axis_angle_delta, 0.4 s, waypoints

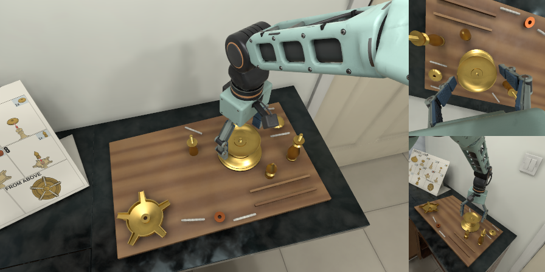R 563 4 79, 0 0 -100, -59 81 0, 116. Base. Camera 206 119 657, 55 -4 -83, -14 -99 -5

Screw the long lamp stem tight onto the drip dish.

position: -0.6 -1.7 2.3; rotation: 0.00 0.00 1.00 3.5
base: 0.0 0.0 0.0
